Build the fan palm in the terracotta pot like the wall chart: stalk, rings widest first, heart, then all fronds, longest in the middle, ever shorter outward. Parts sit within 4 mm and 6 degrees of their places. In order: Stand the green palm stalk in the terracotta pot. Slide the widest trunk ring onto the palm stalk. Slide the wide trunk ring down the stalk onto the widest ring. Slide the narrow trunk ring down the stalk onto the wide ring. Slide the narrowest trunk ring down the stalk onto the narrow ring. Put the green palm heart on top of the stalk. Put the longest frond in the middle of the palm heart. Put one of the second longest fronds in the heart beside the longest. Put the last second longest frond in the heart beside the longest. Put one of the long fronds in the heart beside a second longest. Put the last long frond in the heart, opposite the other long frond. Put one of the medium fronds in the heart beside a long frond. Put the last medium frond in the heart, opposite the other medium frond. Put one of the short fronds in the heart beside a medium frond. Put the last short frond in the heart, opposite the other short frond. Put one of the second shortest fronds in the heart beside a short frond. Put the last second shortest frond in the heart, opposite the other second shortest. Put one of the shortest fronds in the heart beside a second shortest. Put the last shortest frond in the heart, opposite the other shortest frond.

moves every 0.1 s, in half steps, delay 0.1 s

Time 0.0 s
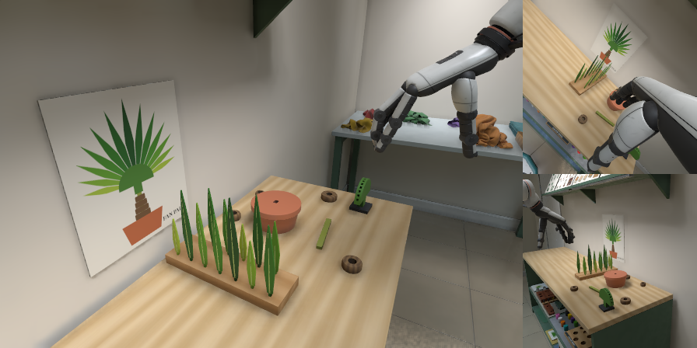C524 R580548394500600500404500527136t521485675i530648677m506649678r482650673l460647646e660459302

hold
B504497500
B515490500
B528481500
B538475500
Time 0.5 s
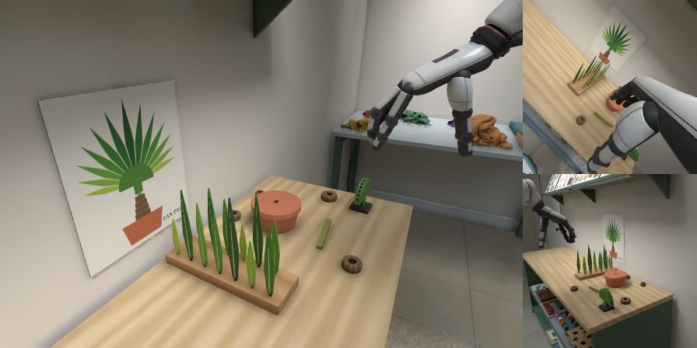C524 R578547397499600500404499527136t521484675i530648677m506649678r482650673l460647646e658459304

B539475501
B533479501
B522486500
hold
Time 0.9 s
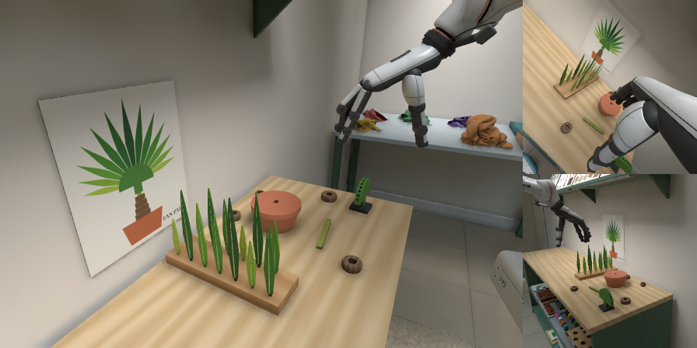C524 R564548412500600499404500526136t521484675i530648677m506649678r482650673l460647646e645459319

hold
hold
hold
hold
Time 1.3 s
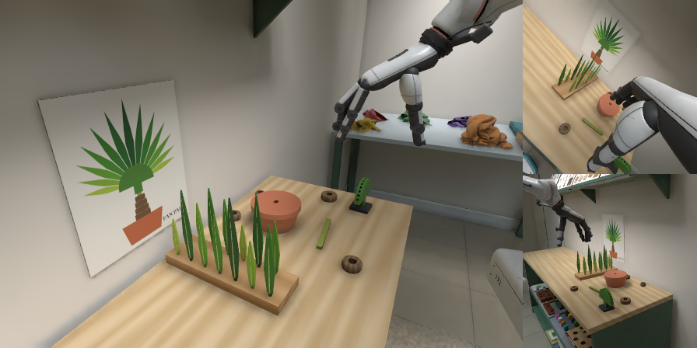C524 R564548412500600500404500526136t521484675i530648677m506649678r482650673l460647646e644459320

hold
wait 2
Ri501500500r500495501
Ri502500500m501500500r500467498l502482507
Ri503500500m502500500r502419471l506440504
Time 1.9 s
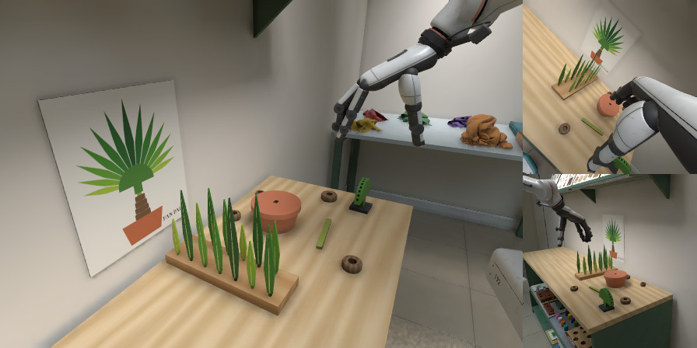C524 R564548412500600500404500526136t521484675i530648677m506649678r482650673l460647646e644459320

Rm503500500r503418436l510413472
Rr503450428l508433436
Rr501488453l503472441
Ri501500500r501500483l500498471
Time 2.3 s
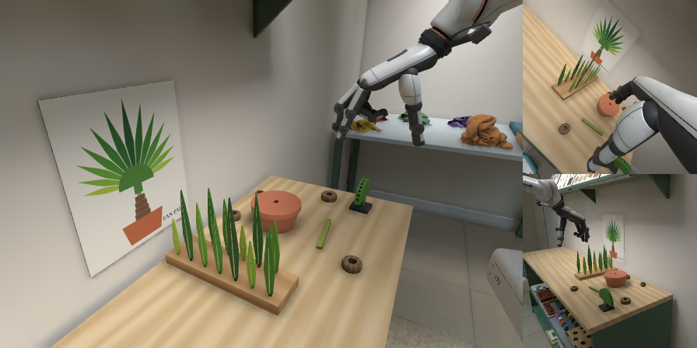C524 R564548412500600500404500527136t521484675i533648677m508649678r484560625l468566634e644459320

R500500500r500501496l500503492
Rt500504501i500493501m500496500r500500498l501501495
R498504502t500509501i500488501m500491500r500500499
R498512506t500511501i500486500m500488500
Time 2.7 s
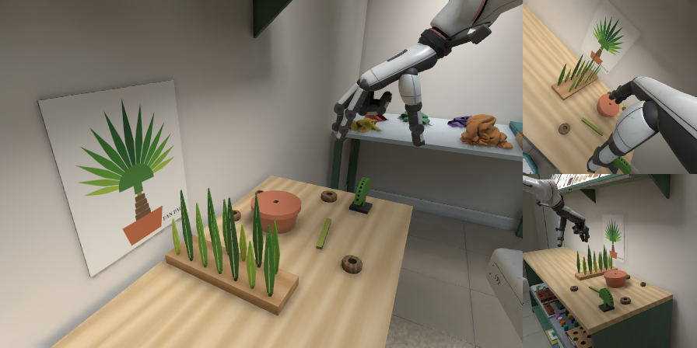C524 R564548412500600500404500526136t521484675i534648677m509649678r486557595l469556588e644459320

R497518510t500513500i500489500m500488500
R497522512498500502500t500512500i500488500m500488500
R495526514t500512500i500487500m500488500
R495530514500502502500t500513500i500488500m500488500
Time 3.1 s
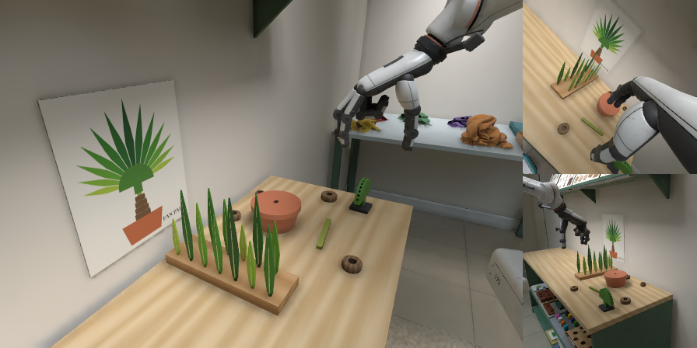C524 R563551414499600499404500526108t522501677i533629678m509633678r486557594l470555585e642459324

R495532516t500512500i500488500m500488500
R495534518500502502500t500511500i500488500m500488500
R493536518t500510500i500488500m500488500
R493536518t500510500i500488500m500488500
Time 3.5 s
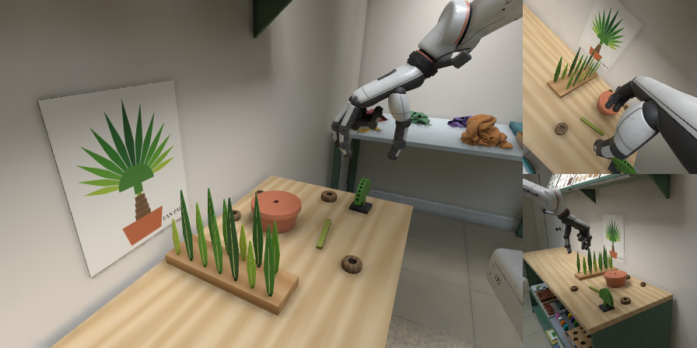C524 R562558417499600498404499527081t522515677i533614678m509619678r486557594l470555585e639458329

R493536518502502502500t500510500i500488500m500488500
R493536518t500509500i500488500m500488500
R493536516500502502500t500509500i500495500m500488500
R493534516500502502500t500510500i500495500m500495500
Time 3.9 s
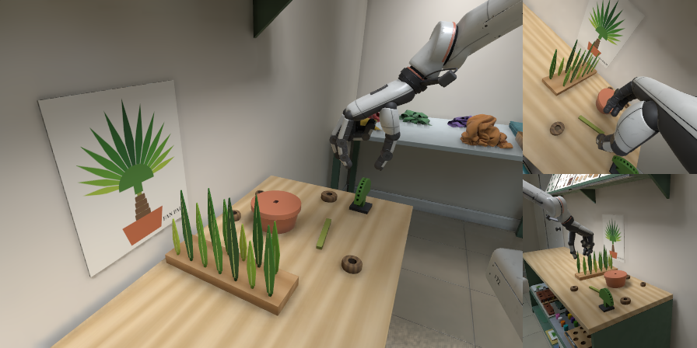C524 R560567422498600498404499528049t522528677i534597678m509601678r486557594l470555585e635457337

R493534516t500510500i500498500m500495500
R493534516502504502500t500503499i500495499m500497499r500500499l500500499
R493536516t500499500i500499500m500499500r500501500
R493536514t500501500m500499500r500501500
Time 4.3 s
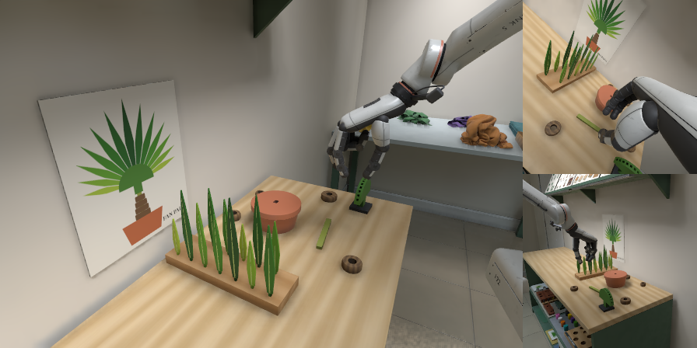C524 R558575426497600498405498530032t522539676i533592678m509593678r486557594l470555585e632457344

R493536516502502502500t501511498i499496499m500496499r500500498l501500498
R493534516502504502500t499500500i500501500m501500500r500499500l501500499
R493536516t499499500m500501500l501500501
R493534514500502500500t499497501m500502501
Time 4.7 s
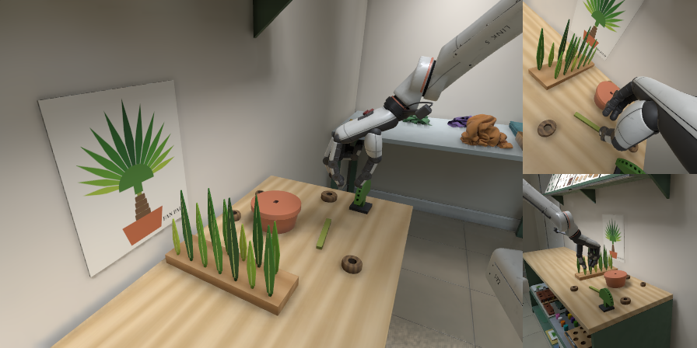C524 R557582429497600498405497531025t522544675i533589677m509591677r486557593l470555583e628459351

R493536514500504500500l500500501
R493536514502504500500
R493536516
R493534516502502500500
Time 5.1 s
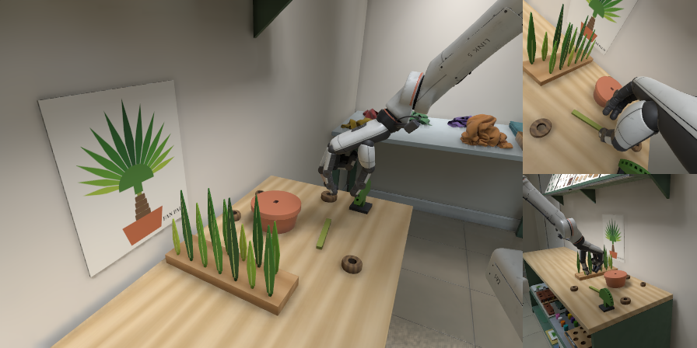C524 R555591433497600498406498534030t521541676i533592678m509593678r486557594l470555584e624460359

R493534514502504500500
R493536514502504500500
R493536514502504500500
R491534515502504500500
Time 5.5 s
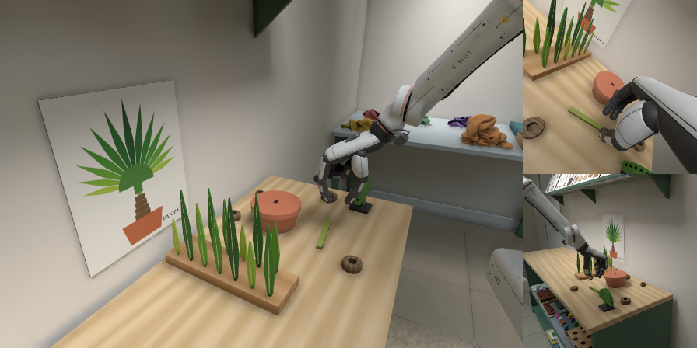C524 R553598436498600498407498536030t521541676i533592678m509593678r486557594l470555584e620463366

R491532515502504500500
R493532512
R493528510502502498500
R491526511
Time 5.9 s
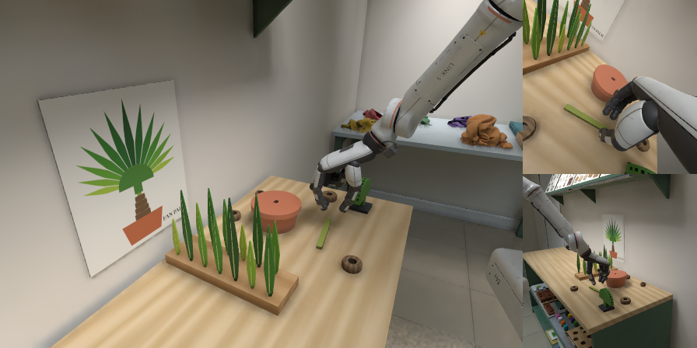C524 R551607440498600499408499538030t521541676i533592678m509593678r486557594l470555584e617467373

R493524510502502500500
R495522508502504500500
R494516506
R496512504
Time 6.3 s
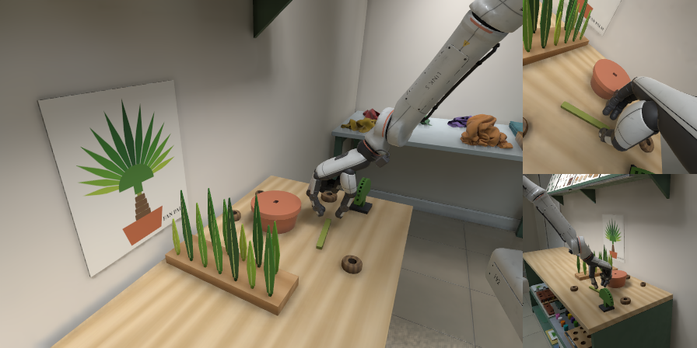C524 R549613442499600499408500539030t521541676i533592678m509593678r486557594l470555584e613470378

R498508504
R498504502
hold
hold
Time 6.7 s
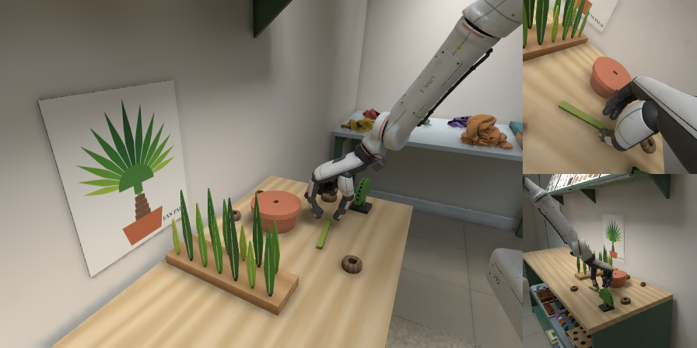C524 R548615444500600499408500540030t521541676i533592678m509593678r486557594l470555584e612471380

hold
hold
R502498498
R504498498
hold
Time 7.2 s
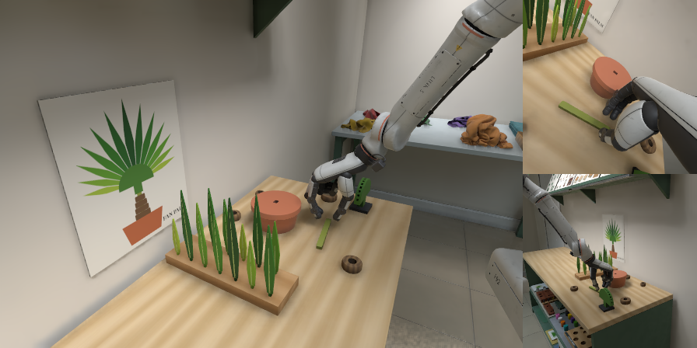C524 R548615444499600500408500540030t521541676i533592678m509593678r486557594l470555584e612471380

hold
R500498498500502498500
R500500500
R500504502
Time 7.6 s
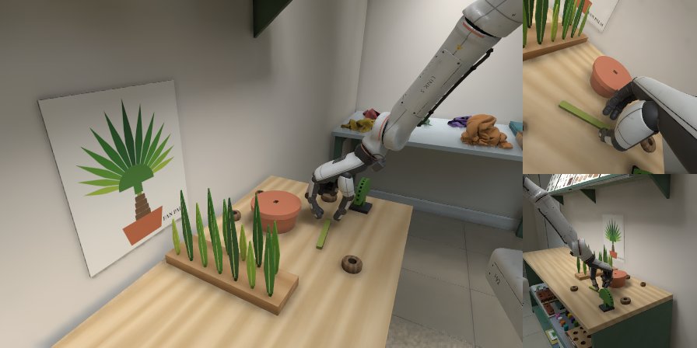C524 R549615444500600500409500541030t521541676i533592678m509593678r486557594l470555584e612471379

R502508500
R502510498
R502508498
R500508500
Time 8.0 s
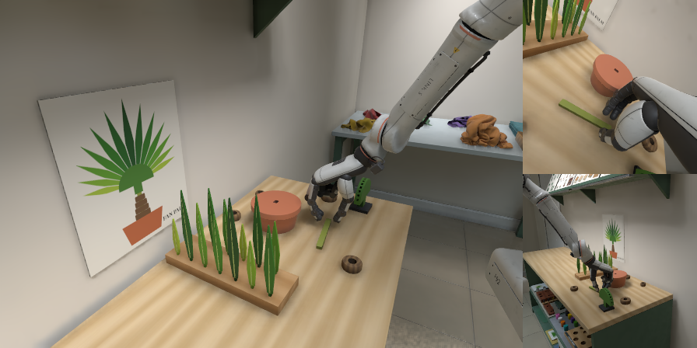C524 R549617444500600499409501541030t521541676i533592678m509593678r486557594l470555584e612472380

R500506500
R500506498
R502508498
R502508498
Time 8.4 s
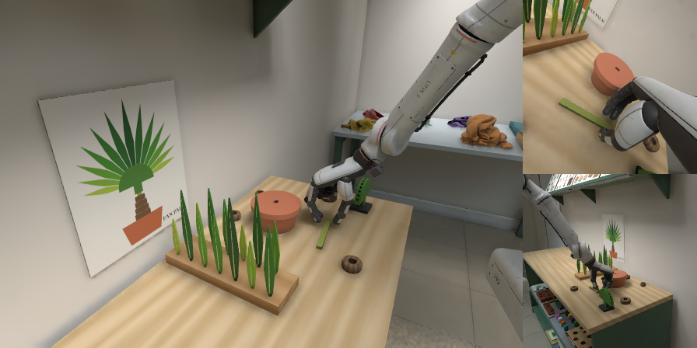C524 R549619444500600499409500541030t521541676i533592678m509593678r486557594l470555584e611472382

R502506500
R500504500
R500504498
R500502498502500500500
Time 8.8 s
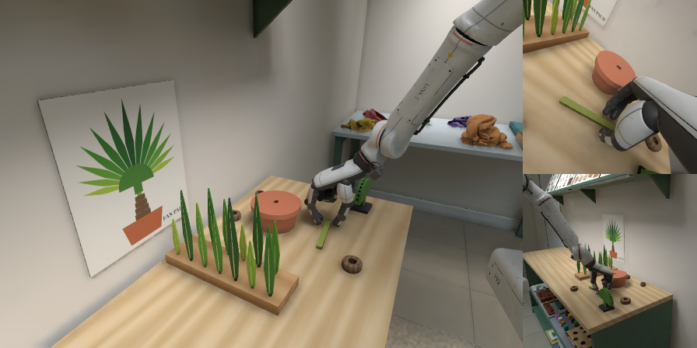C524 R549621444500600499409501541030t521541676i533592678m509593678r486557594l470555584e610473383

R502502498
R502502498
R502504500
hold
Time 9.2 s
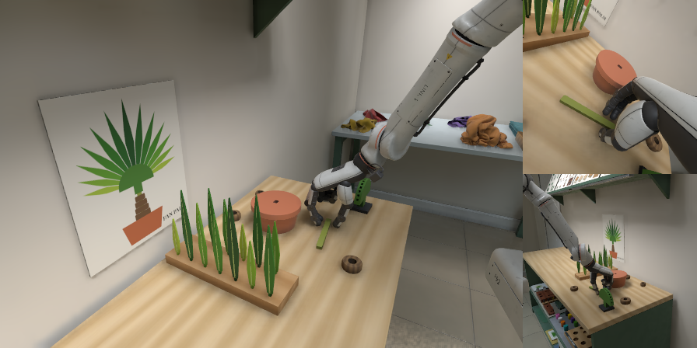C524 R549622444500600500409500541030t521541676i533592678m509593678r486557594l470555584e610474383

R502498498
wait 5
Rt500502500i500497500m500497500
Rt500504500i500495500m500495500
Rt500504500i500495500m500495500
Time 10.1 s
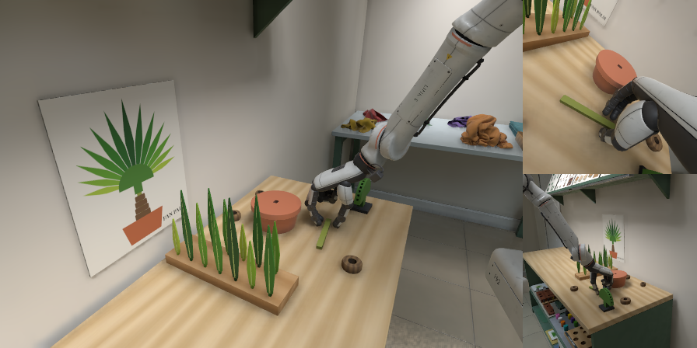C524 R549622444500600500409500541029t521541676i534592678m509592678r486557594l470555584e610474383

Rt500504500i500495500m500495500
Rt500503500i500495500m500495500
Rt500503500i500495500m500494500
Rt500504500i500495500m500494500
